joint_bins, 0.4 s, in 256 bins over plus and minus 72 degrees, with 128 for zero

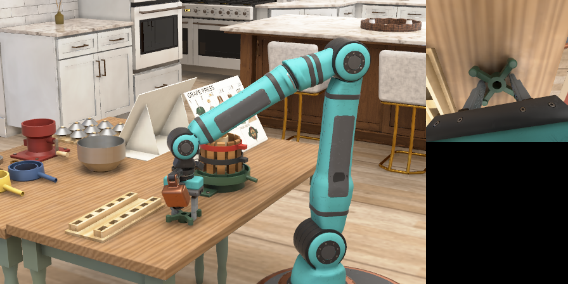R joints -35 -10 129 0 61 -58, 422 257 20, 0 0 -100, -100 -5 0, 52. Camera -358 1987 798, 35 -89 -28, -93 -37 0

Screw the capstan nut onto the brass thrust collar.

128 128 128 129 127 127 0
